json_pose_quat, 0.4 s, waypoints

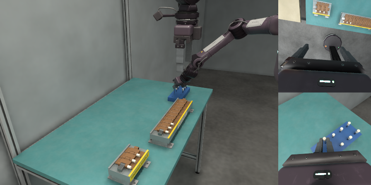R 645 -449 91, 57 -42 -71, -60 -80 0, 11. L 438 265 481, 0 0 -100, 0 -100 0, 110. Base. Camera 293 945 684, 38 -83 -41, -92 -40 -3
{"right": {"position": [0.645, -0.449, 0.091], "rotation": [0.120, 0.876, -0.295, 0.363], "gripper": 0.011}, "left": {"position": [0.438, 0.265, 0.481], "rotation": [0.000, 1.000, 0.000, -0.001], "gripper": 0.110}, "base": [0.000, 0.000, 0.000]}

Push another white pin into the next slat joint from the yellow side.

{"right": {"position": [0.635, -0.424, 0.138], "rotation": [0.084, 0.855, -0.368, 0.356], "gripper": 0.000}, "left": {"position": [0.438, 0.264, 0.481]}}
